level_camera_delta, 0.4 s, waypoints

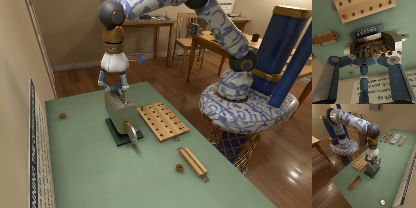R -117 343 552, 1 100 0, -27 0 -96, 6, tips 0 -10 132, 10 6 132, -10 6 132. Base. Camera 514, 4 58 82, 100 -7 0

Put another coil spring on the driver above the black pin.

R500503500500500500506t500497500i503501500m497501500 B500500500
